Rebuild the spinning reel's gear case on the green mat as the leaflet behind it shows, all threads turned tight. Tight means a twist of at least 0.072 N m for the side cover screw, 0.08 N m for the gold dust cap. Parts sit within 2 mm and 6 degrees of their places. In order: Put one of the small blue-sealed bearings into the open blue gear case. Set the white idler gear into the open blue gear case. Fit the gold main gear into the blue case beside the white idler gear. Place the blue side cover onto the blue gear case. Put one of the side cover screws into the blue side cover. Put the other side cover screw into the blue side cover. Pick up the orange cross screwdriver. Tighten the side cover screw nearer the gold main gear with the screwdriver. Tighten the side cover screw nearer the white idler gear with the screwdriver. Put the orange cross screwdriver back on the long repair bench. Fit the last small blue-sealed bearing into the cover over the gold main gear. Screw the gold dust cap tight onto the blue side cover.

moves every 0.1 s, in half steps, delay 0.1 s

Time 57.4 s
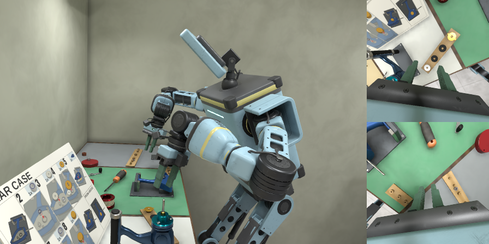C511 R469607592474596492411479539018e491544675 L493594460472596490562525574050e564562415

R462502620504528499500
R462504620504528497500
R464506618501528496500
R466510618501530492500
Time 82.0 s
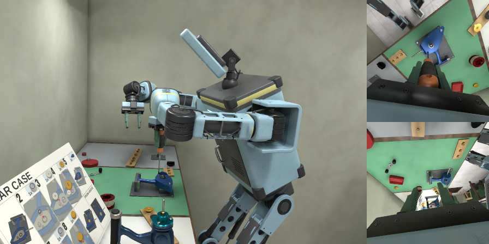C511 R449579592515583447596501528048e493549677 L486585546501600499431500427032e504545473

hold
L500500500e500490500
L500496500500492500500e502470498
L500494500500452500500e503470493
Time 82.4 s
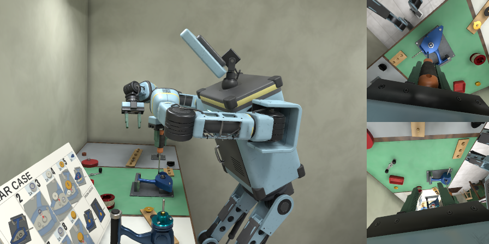C511 R449579592515583447596500528048e493549677 L486585546501600499430500428032e504544473

L500496502500408500500
L500500502500388500500
L500498502500386500500e502488498
L500498500500386500500
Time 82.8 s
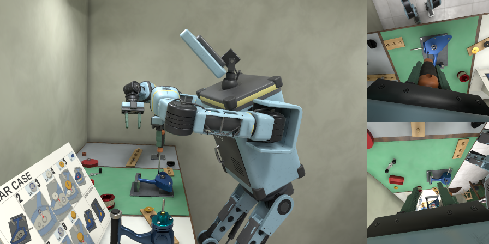C511 R449579592515583447596501528048e493549677 L486585546501600500482500402032e504540472

L498500500500384500500
L498500500500384500500
L498500500500384500500e503484495
L500500500500384500500
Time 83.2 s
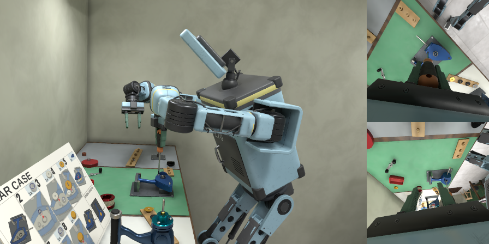C511 R449579592515583447596501528048e493549677 L486585547501600501564500423032e505537472

L500500500500384500500
L498500500500384500500
L498498498498384500500
L500498498498384500500
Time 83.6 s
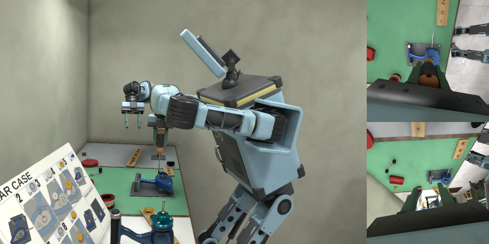C511 R449579592515583447596501528048e493549677 L485585547500600501599500490032e505534471

L500500500500384500500
L500500500500384500500e504480499
L500500498500384500500
L500500498500384500500
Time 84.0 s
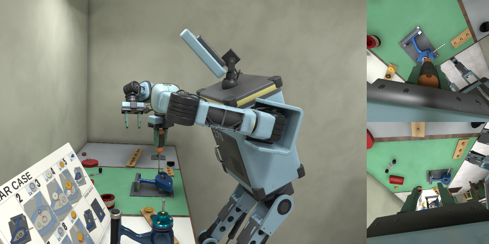C511 R449579592515583447596501528048e493549677 L485585546500600501563500578032e506531471

L500500498500386500500
L500500500498386500500
L502502500498384500500e503478506
L502504500500384500500
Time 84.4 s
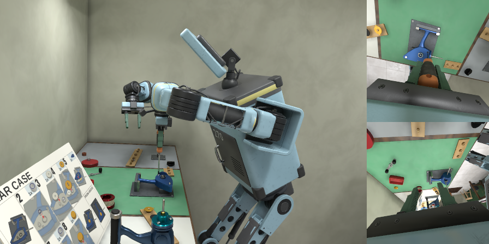C511 R449579592515583447596500528048e493549677 L485585546499600500480500598032e506528472

L502504500500400500500
L500504500500478500500
L498502500500562500500
L498502500500600500500
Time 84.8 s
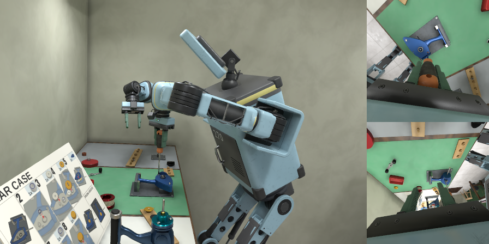C511 R449579592515583447596501528048e492549677 L486585546499600499429500571032e507525472

L500502500500608500500
L500502500502610500500
L500502500500610498500e498514498
L500502500500606498500
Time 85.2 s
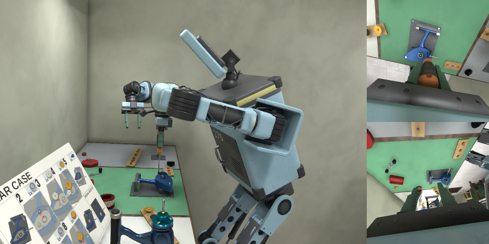C511 R449579592515583447596501528048e492549677 L485585546499600500501500600032e506529471

L500502500500606500500
L500502500500608500500
L500502500500608498500
L500502500500606498500
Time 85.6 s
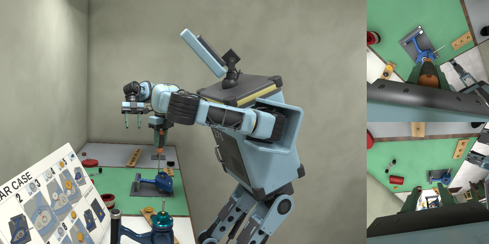C511 R449579592515583447596500528048e493549677 L485585546499600501574500568032e506532471

L500502500500606500500
L502502500500608500500
L500502500500608500500
L500504500500608500500e498506502
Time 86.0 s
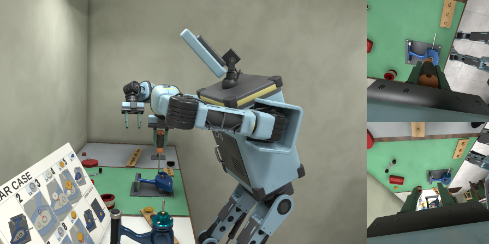C511 R449579592515583447596501528048e493549677 L486585547500600501600500492032e505535471

L500504500500606500500
L500504500500608500500
L500504500500608500500
L500504500500606500500
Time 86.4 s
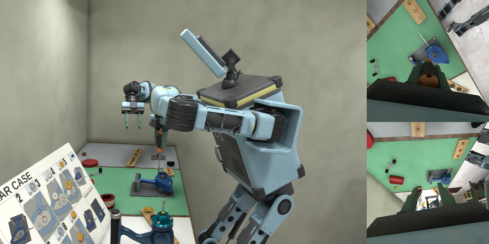C511 R449579592515583447596501528048e493549677 L486585547501600501562500422032e505537472

L500504500500606500500
L500504500500608500500
L500504498500608500500
L500504498502608500500
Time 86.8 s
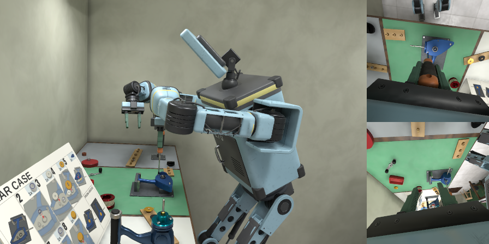C511 R449579592515583447596501528048e493549677 L486585546501600500486500401032e504539472

L500502500500600500500
L500498500500562500500
L500494500500514500500
L500492500500454500500e502486498
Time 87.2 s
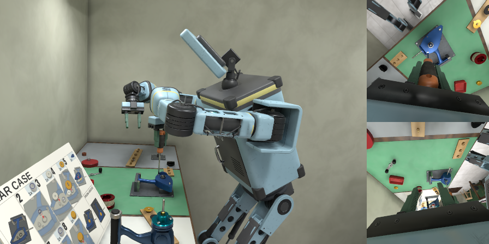C511 R449579592515583447596500528048e493549677 L486585546501600500427500432032e504541472

L500496502500406500500
L500498502500386500500
L500500502500386500500
L498500500500386500500
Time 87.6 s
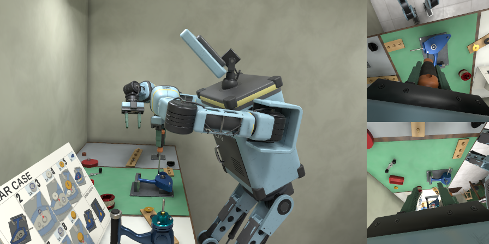C511 R449579592515583447596501528048e493549677 L486585546501600500476500403032e504538472

L498500500500384500500
L498498500500384500500e502484500
L500498500500384500500
L500500500500386500500
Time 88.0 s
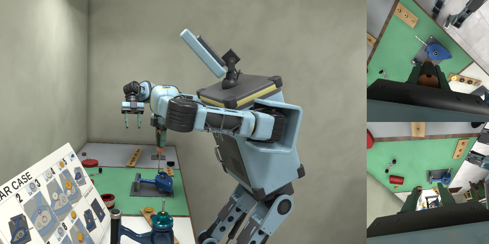C511 R449579592515583447596501528048e493549677 L485585547501600501560500420032e505536472

L500500500500384500500
L498500500500384500500
L498500500500384500500
L500500498498384500500e502482502
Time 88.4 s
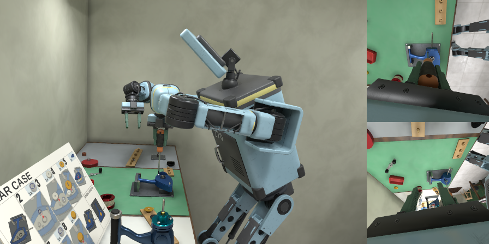C511 R449579592515583447596501528048e493549677 L485585547500600501600500495032e505534471

L500498498498384500500
L500498500500384500500
L500500500500384500500e504480499
L500500498500384500500
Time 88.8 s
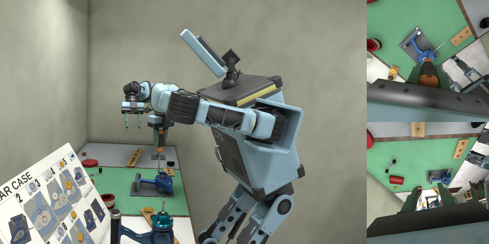C511 R449579592515583447596501528048e493549677 L485585546500600501567500574032e506531471

L500500498500384500500
L500500500500384500500
L502504500500384500500
L502506500498384500500
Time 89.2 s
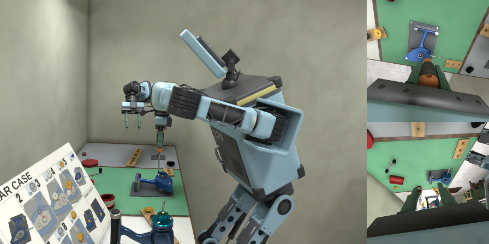C511 R449579592515583447596501528048e492549677 L485585546499600500485499599032e507527472

L500506500500392500500e505480503
L500506500500432500500
L500504500500476500500
hold
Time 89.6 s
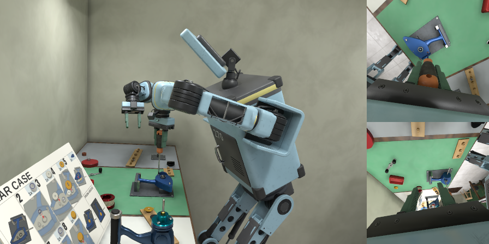C511 R449578592515583447596501528048e493549677 L485586546500600500423500564032e507523473

hold
L500502498500548500500
L500502498500592500500
L500502498500608500500
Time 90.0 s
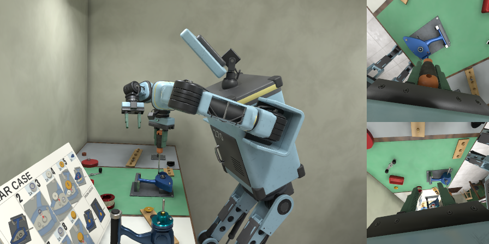C511 R449579592515583447596500528048e493549677 L485586546499600500431500572032e507523472

L500502498500608498500
L500502500500610498500
L500502500500610500500
L500504500500610500500
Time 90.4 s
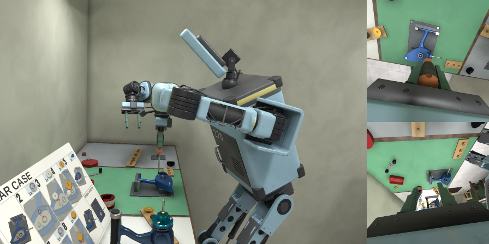C511 R449579592515583447596501528048e493549677 L485586546499600500505500600032e506528471

L500504500500608500500e498514498
L498504500500610500500
L498504500500610500500
L500504500500608500500
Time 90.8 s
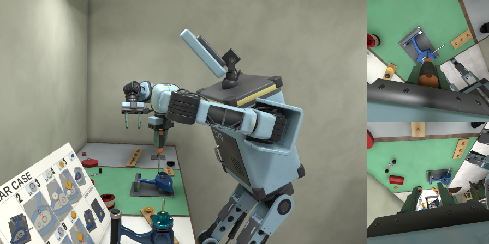C511 R449579592515583447596501528048e493549677 L485586546499600501577500564032e506531471

L500504500500608500500
L500504500500608500500
L500504500500608500500
L500504500500610500500e498508502
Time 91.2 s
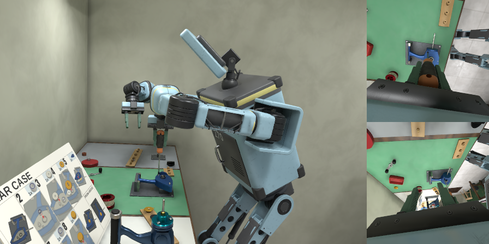C511 R449579592515583447596501528048e493549677 L485586546500600501599500488032e505535471

L500504500500610500500
L500504500500610500500
L500504500500608500500
L500504498502608500500
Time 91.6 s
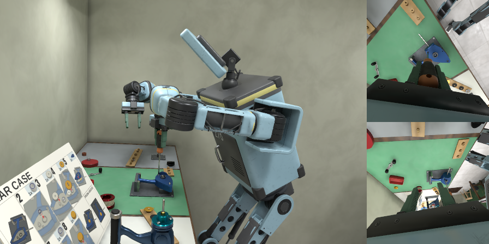C511 R449579592515583447596501528048e493549677 L486586547501600501567500425032e505537472

L500504498502610500500
L502504500500610500500
L502504500500608500500
L500504500500608500500
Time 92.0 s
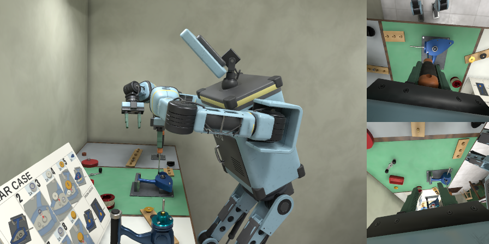C511 R449579592515583447596501528048e493549677 L486586546501600500481500402032e504539472

L500504500502602500500
L500498500502564500500e500498500
L500494500500516500500
L500494500500456500500
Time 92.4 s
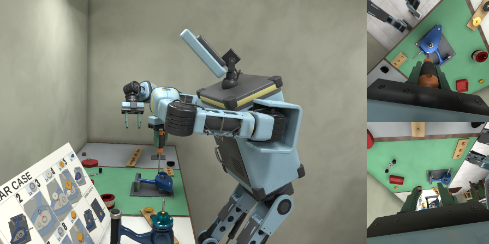C511 R449579592515583447596500528048e493549677 L486586546501600500424500435032e504540472

L500496502500408500500
L500498502500388500500
L500500502500384500500
L498500500500384500500
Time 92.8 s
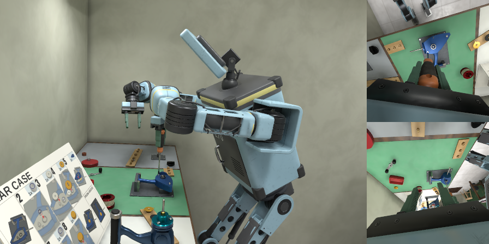C511 R449579592515583447596501528048e493549677 L486585546501600500471500404032e504538472

L498500498500386500500e502482500
L498500498500384500500
L500498500500384500500
L500498500500386500500
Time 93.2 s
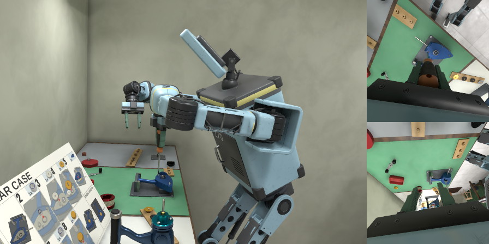C511 R449579592515583447596501528048e493549677 L485585546501600501556500417032e505536471

L498500500500386500500
L498500498500384500500
L500500498498382500500
L500500498498384500500
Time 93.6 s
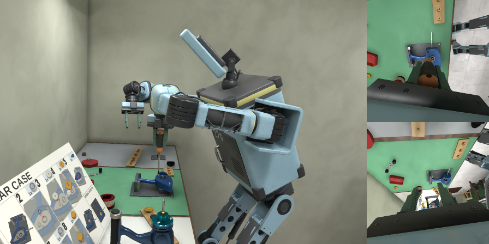C511 R449579592515583447596501528048e493549677 L485585546500600501599500490032e505533471

L500500500500384500500e504480499
L500498500500384500500
L500498498500384500500
L502500498500384500500
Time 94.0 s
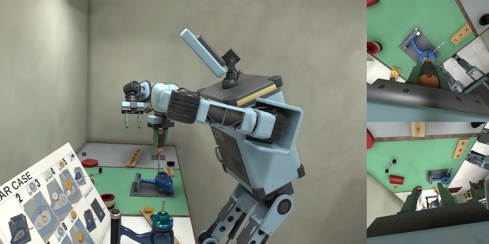C511 R449579592515583447596501528048e493549677 L485585546500600501571500571032e506530471

L502500500500386500500
L500502500500384500500e505474503
L500504500498384500500
L502504500498384500500
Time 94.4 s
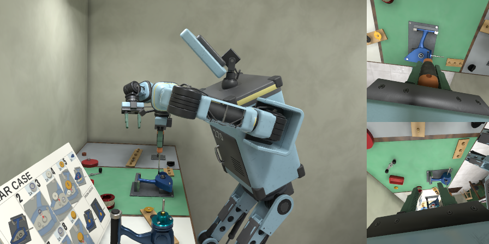C511 R449579592515583447596500528048e493549677 L485585546499600500490499599032e507526471

L502506500500394498500
L502506498500434498500
L500504498498476500500
hold
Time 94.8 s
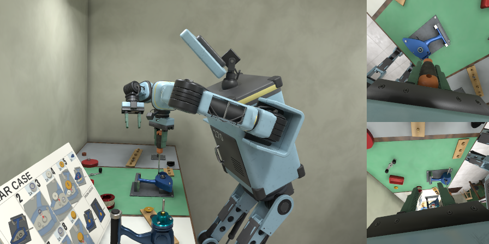C511 R449579592515583447596501528048e493549677 L485586546500600500427500568032e508522472

hold
L500504500500546498500
L500504500500592498500
L500504500500610500500
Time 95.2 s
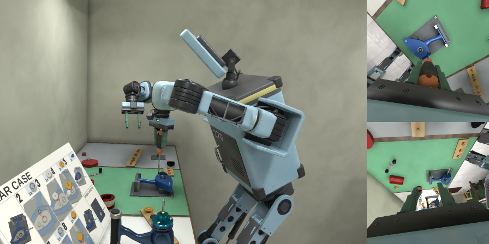C511 R449579592515583447596501528048e493549677 L485586546500600500434500575032e507523472

L502504500500610500500
L500504500500610500500
L500504498500610498500e497516496
L500504498500610498500
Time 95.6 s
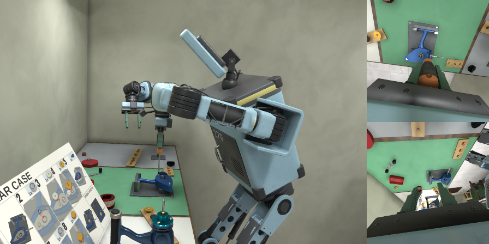C511 R449579592515583447596501528048e493549677 L485586546499600500510500599032e506527471

L500504500500608498500
L500504500500610500500
L500504500500612500500
L500504500500610500500
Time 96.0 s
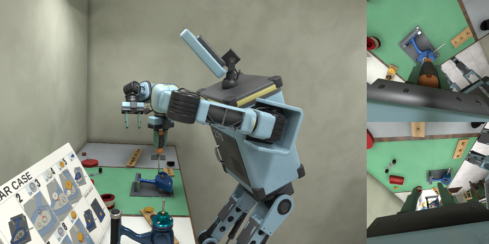C511 R449579592515583447596501528048e493549677 L485586546500600501579500561032e506531471

L500506500500608500500
L500506500500610500500e498512500
L500506500500610500500
L500506500500610500500
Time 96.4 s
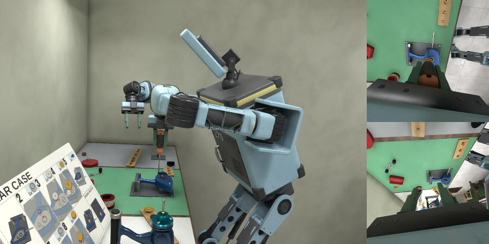C511 R449579592515583447596501528048e493549677 L485586546500600501599500483032e505534471

L500506500500610500500
L500506500500610500500
L500506500500610500500
L500506500500610500500
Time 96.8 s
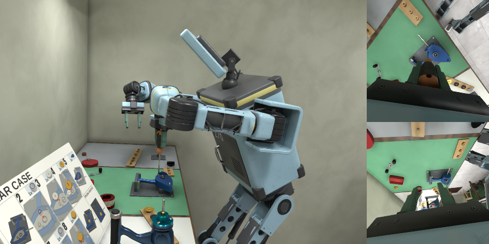C511 R449579592515583447596501528048e493549677 L486586546501600501555500416032e505536472

L500506500500610500500
L500506498502612500500e500508498
L500506498502612500500
L502506500500610500500
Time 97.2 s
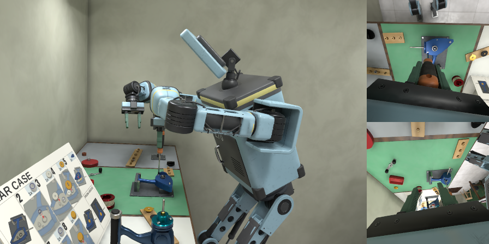C511 R449579592515583447596501528048e493549677 L486586546501600500476500403032e505538472

L502504500500602500500
L500500500500564498500
L500496500500516498500
L500494500500456500500
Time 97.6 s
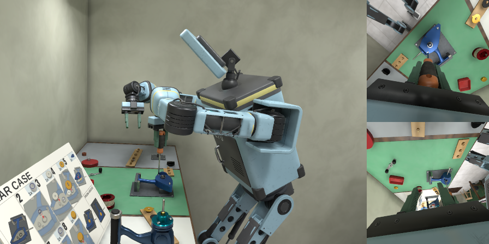C511 R449579592515583447596501528048e493549677 L486586546501600499421500439032e504540472

L500496500500408500500
L500500502500388500500
L500500502500386500500e502484500
L500498500500384500500
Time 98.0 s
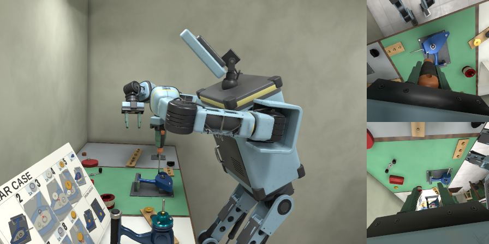C511 R449579592515583447596501528048e493549677 L486585546501600500466500406032e504539472

L498498498500384500500
L498500500500384500500
L498500500500384500500
L500500500500384500500
